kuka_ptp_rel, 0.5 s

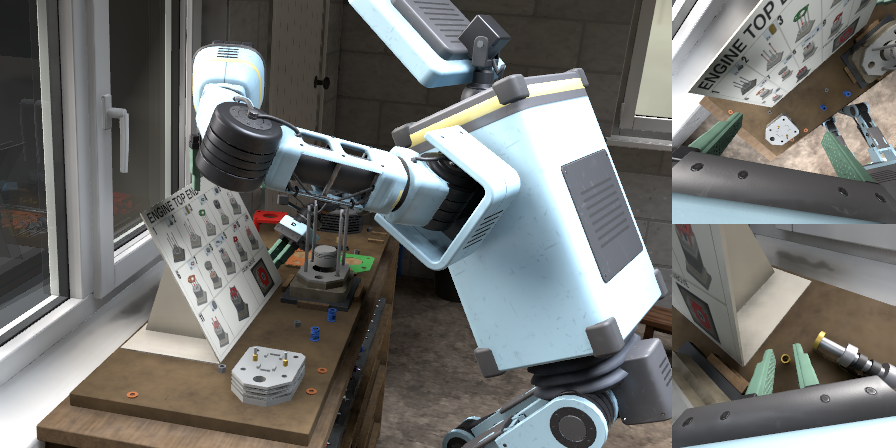R joints 97 26 -87 76 -87 37 -30, 619 -12 48, 24 66 -71, 94 -35 0, 26. L joints 148 64 -94 112 -71 104 20, 439 328 341, -1 0 -100, -51 -86 0, 110. Torso joints 361. Base. Camera -434 1259 665, 54 -79 -29, -81 -58 7

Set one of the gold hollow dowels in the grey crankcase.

R: PTP_REL {A1 -0.08, A2 -0.20, A3 0.04, A4 -0.33, A5 0.09, A6 -0.01, A7 -0.21}
R: GRIP(0.0)
